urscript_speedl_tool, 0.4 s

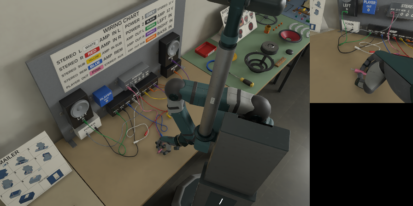R 23 1317 732, -42 84 -35, -64 0 77, 0, tips 17 35 106, 19 56 107, 6 44 66. Base. Camera 1326, 0 77 64, 100 0 0

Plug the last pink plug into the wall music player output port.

speedl(in_tool([0.036, -0.001, -0.058, 0.00, 0.00, 0.00]), a=5)
rq_move(254)
set_thumb([0.000, 0.000, 0.000])
set_index([0.000, 0.000, 0.000])
set_middle([0.000, 0.003, -0.004])
set_base([0.000, 0.000, 0.000])
